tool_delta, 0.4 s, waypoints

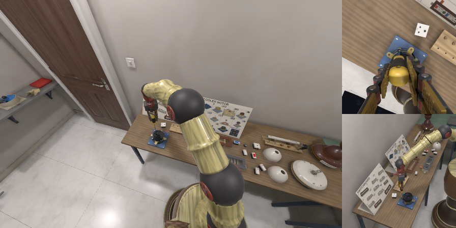R -137 714 553, 0 100 0, 95 0 30, 31. Base. Camera 958, 0 77 64, 100 0 0

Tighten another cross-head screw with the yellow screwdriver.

R499501507500500500491 B500500500
